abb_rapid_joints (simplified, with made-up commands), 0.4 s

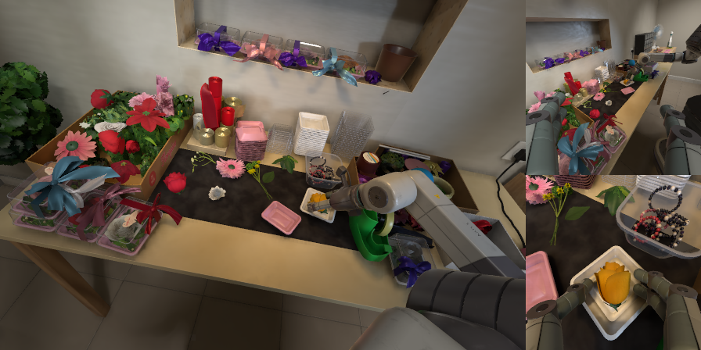R joints -41 37 53 125 -119 61 -92, 397 -533 36, 57 -9 -82, -15 -99 0, 56, tips 0 -37 145, 12 36 147, -12 36 146. L joints 57 26 -10 109 108 -91 48, 578 89 353, -10 -95 -30, -98 14 -14, 126, tips 0 75 145, 12 -74 147, -12 -74 147. Torso joints 167. Camera 190 -56 582, 50 -51 -71, -60 -79 14
T_ROB_R: MoveAbsJ [-40.8,36.5,53.3,125.2,-119.3,60.8,-92.2], v10, fine, tool0;
T_ROB_R: g_MoveTo 55.6;
T_ROB_R: Set_thumb [0.0,-36.8,145.3];
T_ROB_R: Set_index [11.5,36.1,147.0];
T_ROB_R: Set_middle [-11.5,35.5,146.4];
T_ROB_L: MoveAbsJ [57.2,25.9,-9.7,108.7,107.7,-91.0,48.3], v10, fine, tool0;
T_ROB_L: g_MoveTo 126.1;
T_ROB_L: Set_thumb [0.0,75.2,145.4];
T_ROB_L: Set_index [11.5,-74.1,146.5];
T_ROB_L: Set_middle [-11.5,-74.1,146.5];
Set_torso [167.4];

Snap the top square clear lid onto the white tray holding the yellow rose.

T_ROB_R: MoveAbsJ [-40.0,39.4,61.1,126.8,-116.1,68.6,-87.7], v150, fine, tool0;
T_ROB_R: g_MoveTo 90.2;
T_ROB_R: Set_thumb [0.0,-56.7,145.4];
T_ROB_R: Set_index [11.5,55.4,146.7];
T_ROB_R: Set_middle [-11.5,55.3,146.5];
